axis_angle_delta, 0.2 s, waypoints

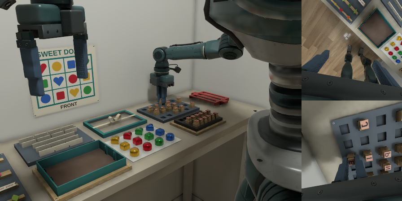R 419 -534 33, 0 0 -100, -87 49 0, 17. L 384 162 295, 0 0 -100, 0 -100 0, 110. Base. Camera 91 515 398, 32 -89 -32, -94 -34 -1

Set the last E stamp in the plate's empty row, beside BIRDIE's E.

right position: -0.1 0.2 2.4; rotation: -0.01 -0.65 -0.76 0.1; gripper: 0.0
left position: 0.0 0.0 0.0
base: 0.0 0.0 0.0
